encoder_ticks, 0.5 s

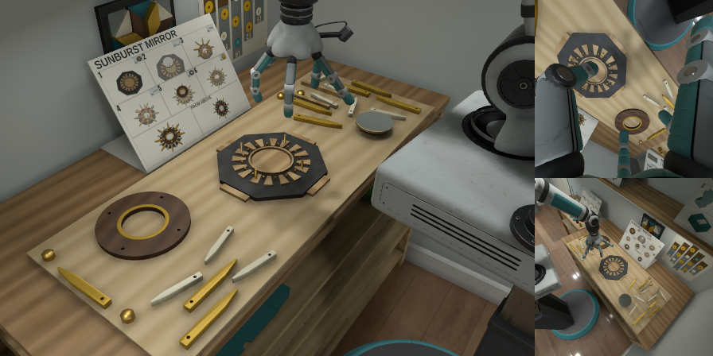R joints -6 9 126 1 45 -83, 463 47 284, 0 1 -100, 2 100 1, 122, tips 0 -69 146, 113 -37 129, 41 56 147, -41 56 147, -112 -36 130. Torso joints 788. Base. Camera -91 704 743, 54 -57 -62, -72 -69 1
1978,2152,3487,2056,2555,1099,122,0,-69,146,113,-37,129,41,56,147,-41,56,147,-112,-36,130,788,0,0,2048

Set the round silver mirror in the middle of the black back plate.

2172,2175,3468,2050,2547,915,122,0,-69,146,113,-37,129,40,56,146,-40,56,146,-113,-36,129,788,0,0,2048
